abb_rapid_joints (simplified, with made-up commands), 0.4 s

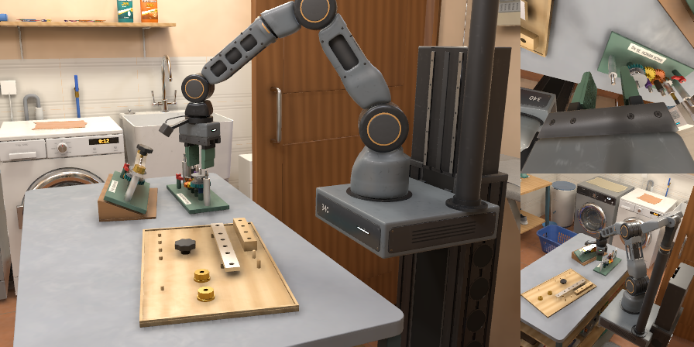R joints 31 25 104 0 51 -63, 445 -232 139, 0 -1 -100, 53 -85 1, 40. Torso joints 537. Base. Camera 804 1060 439, -36 -90 -24, -93 38 0
MoveAbsJ [31.0,24.8,104.1,-0.3,50.9,-62.9], v10, fine, tool0;
g_MoveTo 39.6;
Set_torso [537.1];
Set_base [0.0,0.0,0.0];

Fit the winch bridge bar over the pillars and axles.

MoveAbsJ [18.7,21.9,111.7,-0.3,46.5,-66.7], v300, fine, tool0;
